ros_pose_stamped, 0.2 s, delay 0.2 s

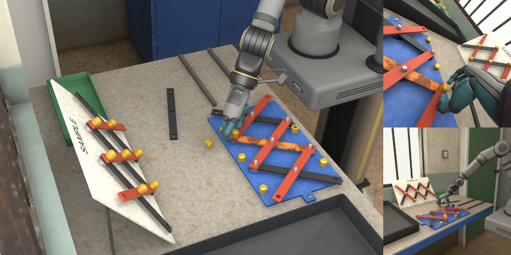R 455 266 27, 0 0 -100, 82 57 0, 16, tips 14 20 90, 14 59 92, 5 36 62. Base. Camera 907 1035 830, -31 -68 -66, -92 40 2
pose: {position: {x: 0.4545, y: 0.2656, z: 0.0266}, orientation: {x: 0.463, y: 0.886, z: 0.001, w: 0.001}}
gripper: {position: 0.0157}
thumb: {thumb_x: 0.0140, thumb_y: 0.0195, thumb_z: 0.0905}
index: {index_x: 0.0139, index_y: 0.0593, index_z: 0.0916}
middle: {middle_x: 0.0050, middle_y: 0.0365, middle_z: 0.0619}
base: {forward: 0.0000, left: 0.0000, turn_left: 0.000}

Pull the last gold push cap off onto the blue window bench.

pose: {position: {x: 0.4540, y: 0.2662, z: 0.0249}, orientation: {x: 0.463, y: 0.886, z: 0.000, w: 0.001}}
gripper: {position: 0.0117}
thumb: {thumb_x: 0.0145, thumb_y: 0.0231, thumb_z: 0.0905}
index: {index_x: 0.0144, index_y: 0.0553, index_z: 0.0917}
middle: {middle_x: 0.0050, middle_y: 0.0365, middle_z: 0.0620}
base: {forward: 0.0000, left: 0.0001, turn_left: 0.000}
